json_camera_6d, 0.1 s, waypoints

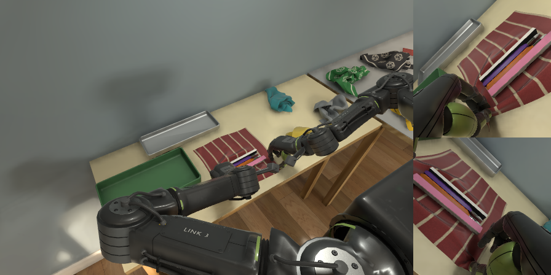R 248 86 875, 2 66 75, -60 -59 54, 13, tips 15 27 125, 16 66 125, 6 44 74, -10 40 66, -22 39 59. L 70 160 816, 2 67 74, 38 69 -62, 0, tips 21 -49 121, 22 -60 126, 6 -44 120, -11 -43 56, -22 -41 51. Base. Camera 1515, -2 -68 -74
{"right": {"position": [0.248, 0.086, 0.875], "rotation": [-0.798, 0.458, -0.390, -0.602, -0.591, 0.537], "gripper": 0.013, "thumb": [0.015, 0.027, 0.125], "index": [0.016, 0.066, 0.125], "middle": [0.006, 0.044, 0.074], "ring": [-0.010, 0.040, 0.066], "little": [-0.022, 0.039, 0.059]}, "left": {"position": [0.070, 0.160, 0.816], "rotation": [0.927, -0.290, 0.238, 0.375, 0.686, -0.624], "gripper": 0.000, "thumb": [0.021, -0.049, 0.121], "index": [0.022, -0.060, 0.126], "middle": [0.006, -0.044, 0.120], "ring": [-0.011, -0.043, 0.056], "little": [-0.022, -0.041, 0.051]}, "base": [0.000, 0.000, 0.000]}

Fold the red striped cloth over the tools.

{"right": {"position": [0.246, 0.092, 0.882], "rotation": [-0.794, 0.461, -0.397, -0.608, -0.596, 0.525], "gripper": 0.013, "thumb": [0.015, 0.027, 0.125], "index": [0.015, 0.066, 0.125], "middle": [0.007, 0.044, 0.074], "ring": [-0.010, 0.040, 0.066], "little": [-0.021, 0.039, 0.059]}, "left": {"position": [0.070, 0.160, 0.816], "rotation": [0.927, -0.290, 0.238, 0.375, 0.686, -0.624], "gripper": 0.000, "thumb": [0.020, -0.074, 0.106], "index": [0.020, -0.039, 0.117], "middle": [0.005, -0.039, 0.116], "ring": [-0.011, -0.043, 0.056], "little": [-0.022, -0.041, 0.051]}, "base": [0.000, -0.001, 0.000]}
